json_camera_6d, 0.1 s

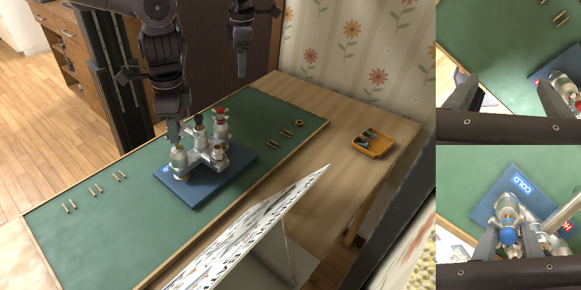R -101 -27 652, 3 75 66, -2 -66 75, 30. L 66 -229 811, 4 75 66, -1 66 -75, 80. Base. Camera 580, -4 -75 -66
{"right": {"position": [-0.101, -0.027, 0.652], "rotation": [-0.999, 0.035, 0.008, -0.018, -0.662, 0.749], "gripper": 0.030}, "left": {"position": [0.066, -0.229, 0.811], "rotation": [0.999, -0.023, -0.029, -0.006, 0.660, -0.752], "gripper": 0.080}, "base": [0.000, 0.000, 0.000]}

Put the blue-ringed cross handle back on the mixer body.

{"right": {"position": [-0.101, -0.024, 0.655], "rotation": [-0.999, 0.035, 0.008, -0.017, -0.662, 0.749], "gripper": 0.000}, "left": {"position": [0.066, -0.229, 0.811], "rotation": [0.999, -0.024, -0.029, -0.006, 0.660, -0.751], "gripper": 0.080}, "base": [0.000, 0.000, 0.000]}
